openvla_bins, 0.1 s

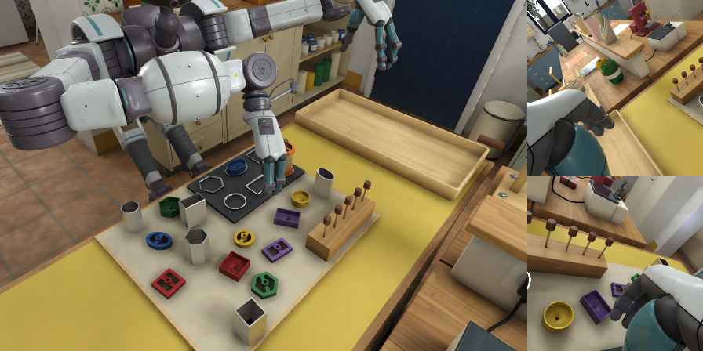R 12 8 864, -5 76 65, 20 64 -74, 54, tips 21 21 153, 30 95 155, 6 95 154. L 275 -334 966, -4 76 65, -62 -52 58, 119, tips 21 14 152, 30 -130 154, 6 -130 154. Camera 651, 4 -76 -64

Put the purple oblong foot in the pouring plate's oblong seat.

136 135 121 128 138 137 116 128 128 128 128 128 128 128 128 128 128 128 128 128 128 128 255 128 128 128 128 128 128 128 128 128
